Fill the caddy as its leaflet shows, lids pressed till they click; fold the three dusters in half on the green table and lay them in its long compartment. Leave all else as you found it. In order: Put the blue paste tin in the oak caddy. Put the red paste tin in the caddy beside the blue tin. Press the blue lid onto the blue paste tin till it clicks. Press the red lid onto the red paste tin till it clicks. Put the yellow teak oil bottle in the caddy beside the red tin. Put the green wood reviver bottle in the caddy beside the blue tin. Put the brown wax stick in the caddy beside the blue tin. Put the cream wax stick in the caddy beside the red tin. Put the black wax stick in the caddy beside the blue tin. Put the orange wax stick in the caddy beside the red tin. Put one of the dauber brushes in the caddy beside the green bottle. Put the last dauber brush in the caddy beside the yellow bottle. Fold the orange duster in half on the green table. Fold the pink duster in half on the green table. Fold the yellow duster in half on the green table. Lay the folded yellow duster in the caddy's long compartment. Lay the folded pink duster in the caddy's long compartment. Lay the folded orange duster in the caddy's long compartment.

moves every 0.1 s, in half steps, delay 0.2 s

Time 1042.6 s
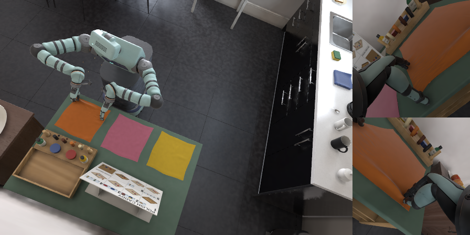C563 R391852431500600498465498406000t512526604i518536603m503539604e333804488 L441852411499600498535502594080t514513602i516404601m503411604e523805418

L497492497i501507502
L497496497
L496498495
L496498493
L496498495
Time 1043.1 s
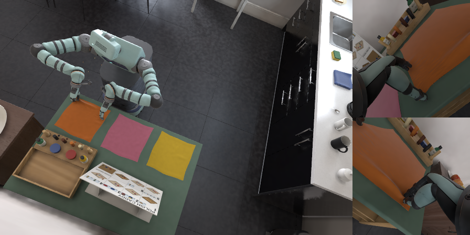C563 R391852431500600498465498406000t512526604i518536603m503539604e333804488 L440850410499600498535502594076t513505604i518416605m504416605e522804418

L496498495
L496498495
L496498495
L496496495
L496498495
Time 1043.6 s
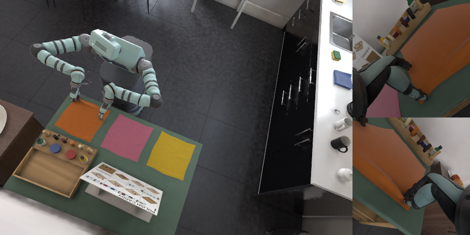C563 R391852431500600498465498406000t512526604i518536603m503539604e333804488 L439850409499600498535502594076t513505604i518416605m504416605e522804418

L494500496
L497502497
L497502499
L500502500
L500502500
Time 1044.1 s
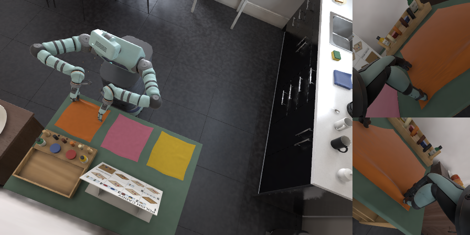C563 R391852431500600498465498406000t512526604i518536603m503539604e333804488 L438851407499600498535502594076t513505604i518416605m504416605e521805417

hold
L499500503
hold
hold
hold
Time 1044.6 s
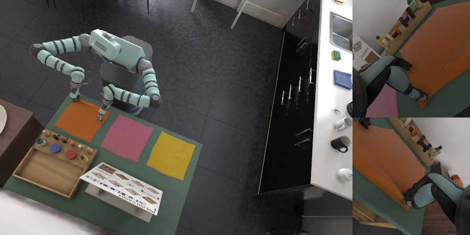C563 R391852431500600498465498406000t512526604i518536603m503539604e333804488 L438852407499600498535502594076t513505604i518416605m504416605e521806417

hold
hold
L498498501
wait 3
L500500500
L500502500
hold
L499502503
hold
hold
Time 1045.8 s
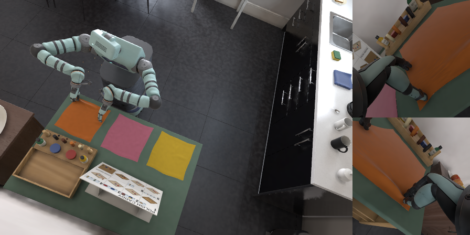C563 R391852431500600498465498406000t512526604i518536603m503539604e333804488 L438852407499600498535502594076t513505604i518416605m504416605e521806417

L500502500
L500504500
Lt500499500
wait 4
Lt499499501
hold
hold
L501504502499502498500
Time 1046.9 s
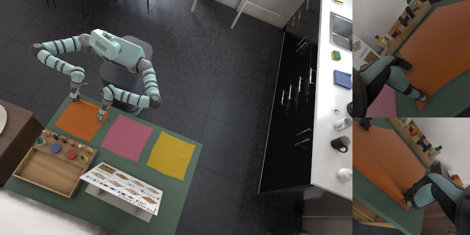C563 R391852431500600498465498406000t512526604i518536603m503539604e333804488 L438852407499600499535502594076t513505605i518416605m503417605e521806417

hold
L501504502500500500500
hold
Lt500499499i500504500m500503500
Lt500497499i500507500m500505500
hold
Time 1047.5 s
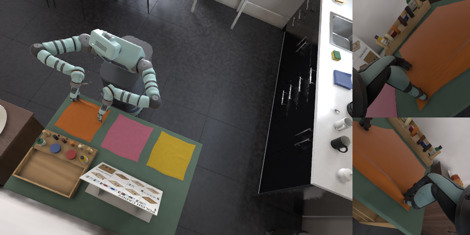C563 R391852431500600498465498406000t512526604i518536603m503539604e333804488 L438852407500600499535501594075t513505605i518417605m503416605e521806417

L500504500t500494500i500506500m500506500
Lt500492501i500507501
L501506502t500497501i500507501m500506501
Li500506500m500506501
L501504502i500504500
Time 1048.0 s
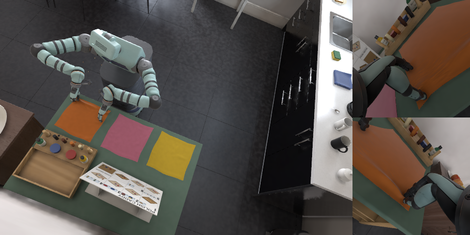C563 R391852431500600498465498406000t512526604i518536603m503539604e333804488 L438853407499600499535501593068t513503604i518426605m503419605e521806417

Lt500498500i500504499
Lt500499500i500505500
Li500505500m500501500
Li500505500
Li500505500
hold
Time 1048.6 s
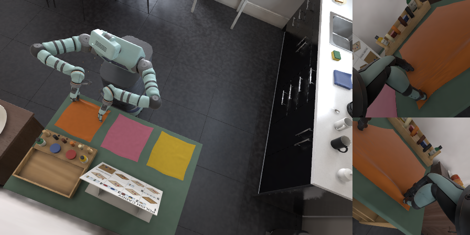C563 R391852431500600498465498406000t512526604i518536603m503539604e333804488 L438852407499600498535502593065t513504604i518433605m503419605e521806417

Li500505500
hold
Li500502500
Lt500487501i500507499m500504500
Lt501476501i500513498m500508500
Lt501467499i499519496m500511500
Lt502468497i499515496m500511499
L499506496t502471496i500510497m500509499
Lt502474494i500509498m500509499
Lt502478493i500511498m500511499
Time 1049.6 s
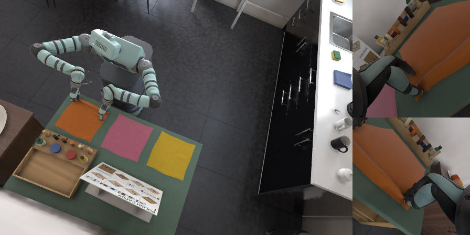C563 R391852431499600498465498407000t512526604i518537604m503539604e333805488 L438852408500600499536501593036t512489605i517450602m503430605e521806417

Lt502483494i499511498m500511499
Rm501493496 Lt501488495i499510497m500511498
Lt502487495i499512496m500510499
Lt503485494i501513495m500508499
Lt503484493i500515494m500506499
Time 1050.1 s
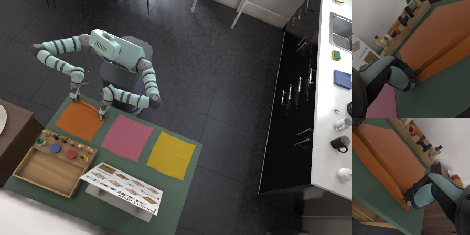C563 R391852431500600498465498406000t512526604i518536603m503539604e333804488 L438853407499600499535501593007t513470602i516458602m503442603e521807417

Lt502482493i497515494m500506499
Li499516493
Lt503480492i499517493m501505499
Lt503479491i498517492m501506499
Lt503478490i498518491m500506498
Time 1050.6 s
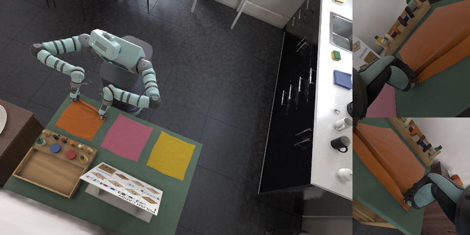C563 R391852431500600498465498407000t512526604i518536603m504539604e333804488 L438853407499600499535502594003t512470603i517460604m503449603e521806417

Lt503476490m500507498
Li497518490
Lt503475489m500507497
Lm500508497
R498502501 L501504504t503474489
R498500501 L501500504
R500494500 L499494504
R500484500 L501486504
R500476500 L501478504498500501500m501507497
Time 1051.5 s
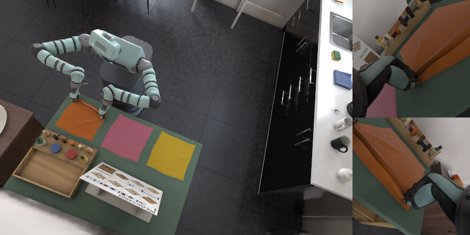C563 R391852431500600498465498406000t512526604i518536603m504539604e333804488 L438852407499600499535501594002t513471604i518461605m503451604e521806417

R500472500 L501474502
R499474496 L499474498t503474489
R497478491 L499474496
R496480489 L499476496
R497478491 L499478496t503474488m500504498
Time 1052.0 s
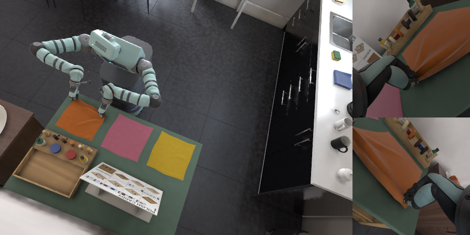C563 R391846430499600498465498406000t512526604i518537604m504539604e333801489 L438847406499600498535502594000t513471604i518460605m504456603e521803418

R497476491 L496476495
R497478491 L497476497
R497480491 L499478496
R497482492 L499480496
R498484494 L499484498
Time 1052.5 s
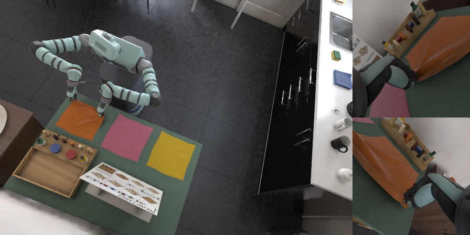C563 R389841426499600498465498407000t512526604i518537604m504539604e334799489 L437841405499600498535502593000t513470604i518460605m504456603e520800418

R499488496 L499488498
R499492498 L500492500
hold
hold
R499496498 L499496498
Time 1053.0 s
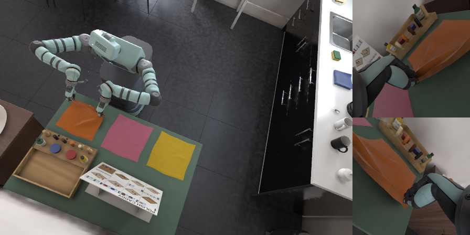C563 R389838424499600498465498407000t512526604i518537604m504539604e335798489 L437838404499600498535502593000t513470604i518460605m504456603e520799419

R497492491 L497494491
R492486482 L494492483
R489482474 L492490475
R486480471 L490488472
R485482469 L488488472
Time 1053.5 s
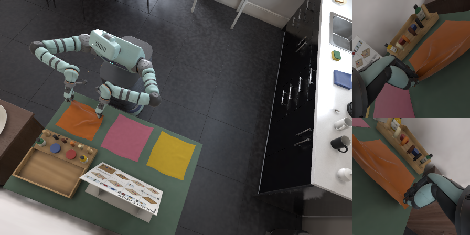C563 R387836422499600498465498407000t512526604i518537604m504539604e335798488 L436837401499600498535502593000t513470604i518460605m504456603e519799418

R487484468 L489490474
R486488467 L490494472
R486494467 L490496472
R486498467 L488500472
R485504467 L488504472
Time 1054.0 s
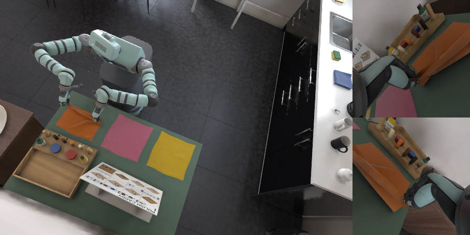C563 R383832411500600499465499406000t512526604i518537604m504539604e337799485 L433835392500600499535501594000t513470604i518460605m504456603e516801417

R485508467 L489506474
R487510468 L489506474
R488512470 L491508474
R488516470 L492512475
R488518472 L492514475
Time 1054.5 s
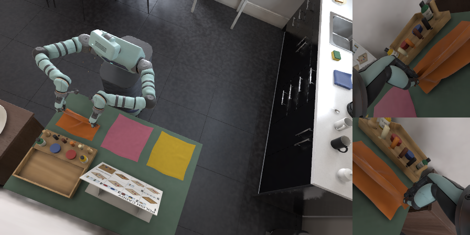C563 R379835402500600499465499407000t512526604i518537604m504539604e339803481 L429837384500600499535502593000t513470604i518460605m504456603e512803416

R489522474 L490516478
R490524476 L491518480
R491526480 L494522481
R494528481 L495522485
R494526483 L494520487
